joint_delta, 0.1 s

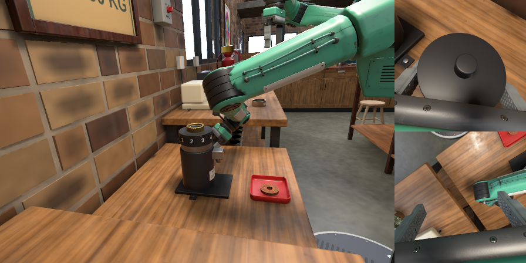R joints 107 17 -79 110 111 -99 96, 424 19 467, 0 0 -100, 0 100 0, 110. L joints 68 26 -105 91 27 -96 -51, 635 209 61, 50 57 -65, 76 -65 1, 103. Torso joints 697. Camera 119 901 429, 59 -74 -32, -79 -61 -6

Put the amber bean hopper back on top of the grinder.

R500500500500500500500500 L509506505515505489495494
